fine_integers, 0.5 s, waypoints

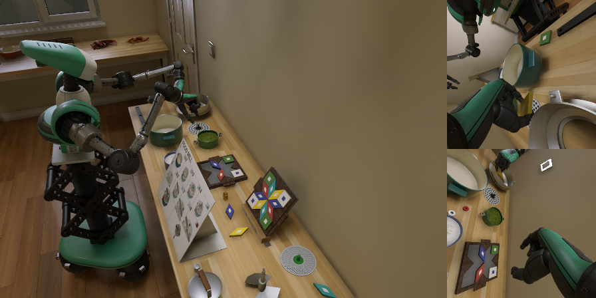R 542 -306 316, 37 -26 -89, 57 82 0, 28, tips 15 17 125, 15 77 126, 6 44 74, -10 40 66, -21 39 59. L 600 189 126, 33 -31 -89, 75 66 5, 17, tips 15 -25 124, 16 -69 125, 6 -45 63, -10 -43 56, -22 -42 51. Base. Camera 239 -1562 1073, 27 76 -59, 94 -34 -2
54194,-30605,31574,8092,25609,-1902,2803,1483,1715,12454,1488,7684,12559,643,4352,7393,-982,4010,6589,-2100,3858,5913,59989,18883,12604,11237,24408,-1980,1705,1542,-2454,12439,1557,-6854,12508,641,-4463,6310,-1014,-4328,5580,-2207,-4151,5080,0,0,0

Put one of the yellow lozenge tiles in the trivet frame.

54162,-30630,31586,8092,25612,-1887,2809,1493,1691,12455,1487,7696,12559,642,4393,7364,-985,4021,6579,-2153,3877,5876,64125,9832,12597,8189,25292,-489,183,1642,-3940,12029,1735,-5392,12128,641,-4466,6302,-1026,-4354,5568,-2174,-4150,5071,-10,-2,1
